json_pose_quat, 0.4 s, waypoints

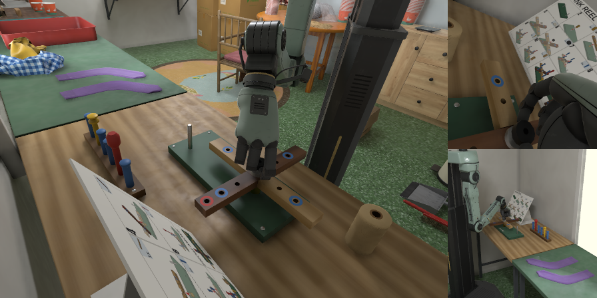R 78 437 91, 3 -1 -100, -23 97 -2, 10, tips 13 36 129, 32 77 132, 8 53 83, -14 51 74. Base. Camera 23 869 448, 23 -77 -59, -94 -32 5
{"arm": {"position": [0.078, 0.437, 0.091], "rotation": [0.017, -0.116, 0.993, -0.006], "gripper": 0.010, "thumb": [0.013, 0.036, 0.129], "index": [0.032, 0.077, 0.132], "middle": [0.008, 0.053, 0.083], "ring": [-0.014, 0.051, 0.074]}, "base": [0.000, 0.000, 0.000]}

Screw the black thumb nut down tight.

{"arm": {"position": [0.077, 0.437, 0.090], "rotation": [0.017, -0.115, 0.993, -0.006], "gripper": 0.000, "thumb": [0.026, 0.043, 0.126], "index": [0.024, 0.069, 0.128], "middle": [0.008, 0.053, 0.084], "ring": [-0.014, 0.051, 0.073]}}
